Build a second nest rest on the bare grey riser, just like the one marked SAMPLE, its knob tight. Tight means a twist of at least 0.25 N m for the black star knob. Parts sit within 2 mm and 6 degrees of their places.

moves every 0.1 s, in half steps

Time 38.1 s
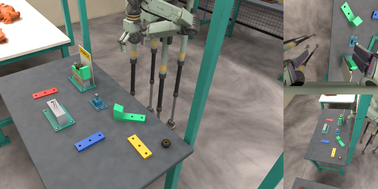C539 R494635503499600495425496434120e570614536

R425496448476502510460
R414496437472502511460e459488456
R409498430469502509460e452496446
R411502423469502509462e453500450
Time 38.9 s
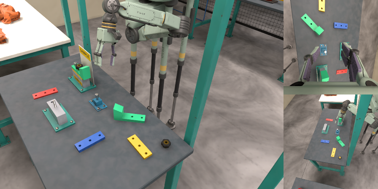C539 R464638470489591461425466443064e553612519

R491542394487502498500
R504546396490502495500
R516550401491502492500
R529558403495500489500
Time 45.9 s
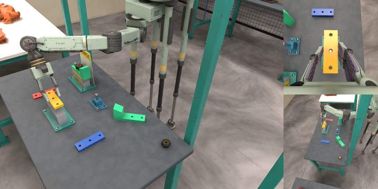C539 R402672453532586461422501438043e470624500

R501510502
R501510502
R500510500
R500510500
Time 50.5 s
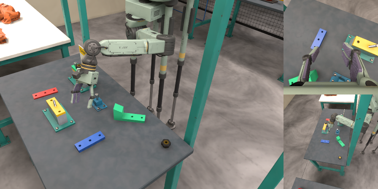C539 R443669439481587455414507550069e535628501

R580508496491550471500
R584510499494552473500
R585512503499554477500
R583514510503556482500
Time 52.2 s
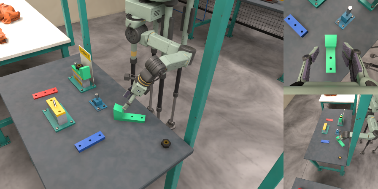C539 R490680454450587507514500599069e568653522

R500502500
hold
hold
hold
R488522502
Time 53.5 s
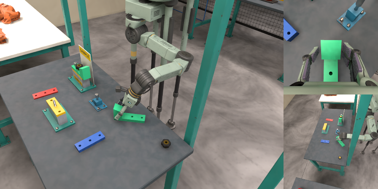C539 R480698455450587506513500599069e565662521

hold
R500500500500500500462
hold
hold
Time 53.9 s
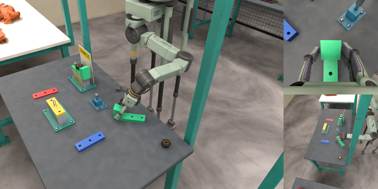C539 R480698455450587506513500599061e565662521

hold
hold
hold
hold
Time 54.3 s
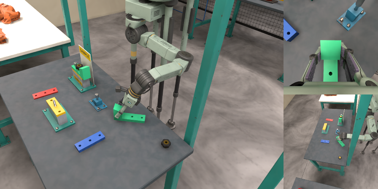C539 R480698455450587506513500599044e565662521

hold
hold
hold
R499470498500498500500
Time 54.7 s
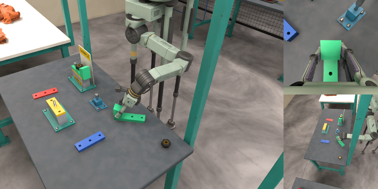C539 R480698455450587506513500599044e565662521

R495442497500494500500
R475426495500476500500
R455426491500458500500
R443434486500446500500
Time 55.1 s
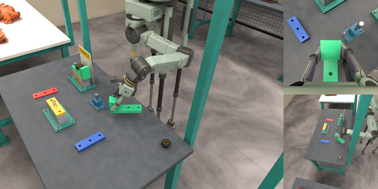C539 R473682453450587495490500599044e565653519

R441444485500442500500
R441456487500442500500
R441464487498440501500
R441470487498438501500
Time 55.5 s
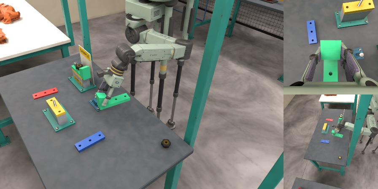C539 R460673450458587474447500585044e561640515

R441474487500440500500
R439478485500440500500
R441482487500440500500e431448465
R443484486500440500500e420450466
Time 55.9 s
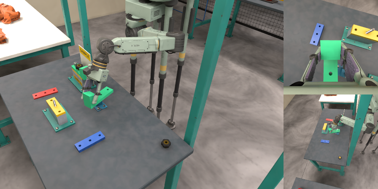C539 R447669447474587458415500553044e548627509

R443486486500440500500e410450467
R442486488498438501500
R442486488498438501500e393480466
R444490488500440500500e389504465
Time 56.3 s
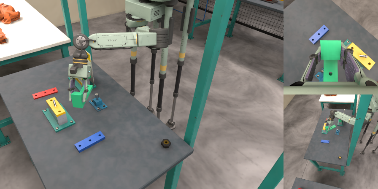C539 R434666444495587450400500509044e526619501

R442494488502442499500e383502473
R442496488500440500500
R443496490500440500500
R443500490499442498500
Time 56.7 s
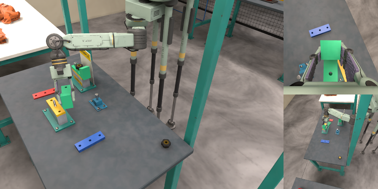C539 R421666441518587454407500464044e500619497

R445504492499444498500
R458504494498458501500e408506514
R472502496498472501500e438502515
R489498497500486500500
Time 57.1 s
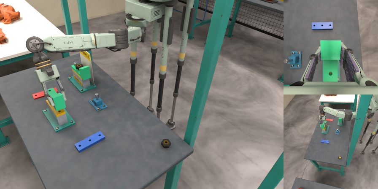C539 R413666440531586460420500439044e478620499

hold
R500500500501500502500
hold
hold
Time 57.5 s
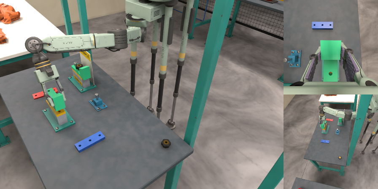C539 R413666440531587461421500439044e477620499

R500502500
R500506500
R500510500
R500510500
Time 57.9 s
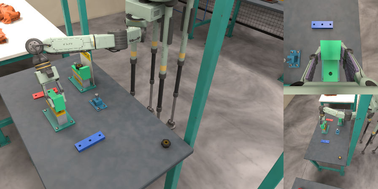C539 R413668439531587461421500439044e477621499

R500508500
R500508500
R500508500
R500508500
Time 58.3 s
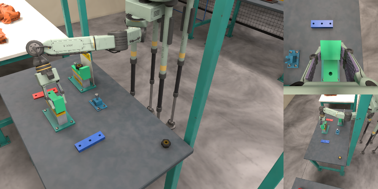C539 R413670439531587461421500439044e477622499

R500510500
R500510500
R501510502
R501508502500498500500
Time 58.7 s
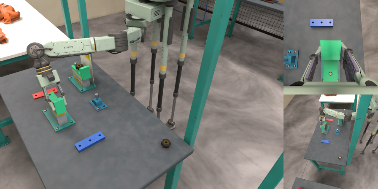C539 R413673440531587461421500439044e478623498

R500508500
R500508500
R500508500
R500508500
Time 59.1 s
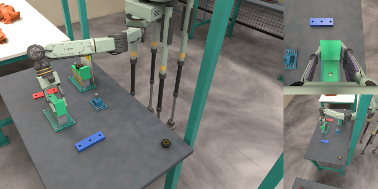C539 R413675439531587461421500438044e478624498

R500508500
R500510500
R500510500
R500508500
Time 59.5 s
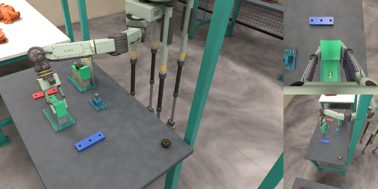C539 R413677439531587461421500438044e478625498

R500504500
hold
hold
R500504500500500500520
hold
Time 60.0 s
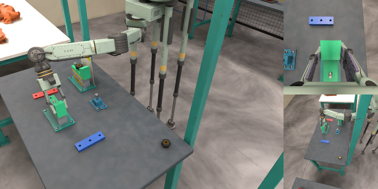C539 R413678440531587461421500438046e478625498

hold
hold
hold
hold
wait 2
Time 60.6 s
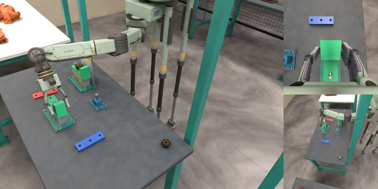C539 R413678439531587461421500438064e478626497

R491472511
R482446524
R482432537500502508500
R494438542501504518476
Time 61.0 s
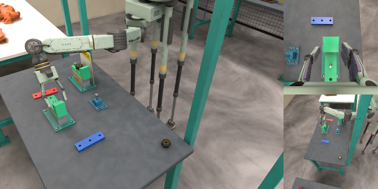C539 R410668444528587461421498439064e477621499

R517456541502508533500
R538476543501510546500
R564494552504508547500
R583506565508506539500
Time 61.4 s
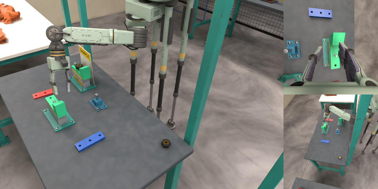C539 R418662454500592460421475444043e505618497

R596518573510504524500e653534514
R601530576516502510500
R598546573525502501500
R590556569534500494500
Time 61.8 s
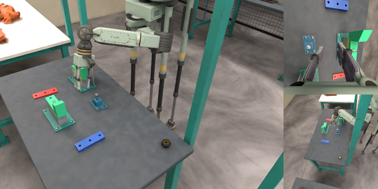C539 R438668470488595470423472443040e534625502

R568552550533500490500
R544540533526500490500
R523524520517500493500
hold
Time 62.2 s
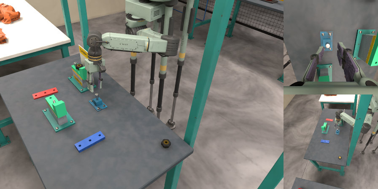C539 R448677479493599487422487439040e540630503

hold
hold
R502514499509500495500
R502526501516500491500
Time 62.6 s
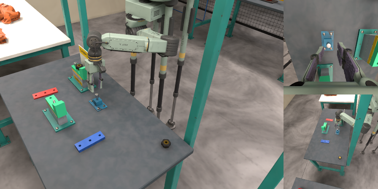C539 R449678479495599490421490439040e539630503

R501540504518500490500
R501550504515500493500
R501546502
R500538500502500499500
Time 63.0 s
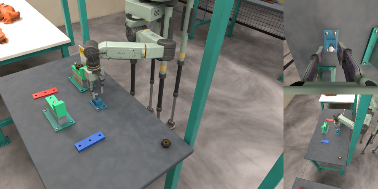C539 R449687479500600501421500438040e536634501

R500520500
hold
hold
hold
hold
R500500500500500500460
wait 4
